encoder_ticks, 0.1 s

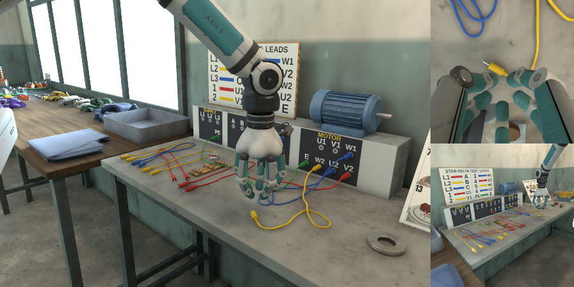R joints 11 46 87 0 46 119, 653 -114 80, 0 0 -100, -64 -77 0, 29, tips 0 -22 146, 21 -7 147, 13 18 147, -13 18 147, -21 -7 147. Torso joints 701. Camera 290 -667 403, 40 86 -31, 91 -42 -1
2172,2576,3040,2047,2576,3399,29,0,-22,146,21,-7,147,13,18,147,-13,18,147,-21,-7,147,701

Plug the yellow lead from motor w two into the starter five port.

2170,2587,3035,2054,2572,3345,28,0,-22,146,22,-7,147,13,18,147,-13,18,147,-21,-6,147,701
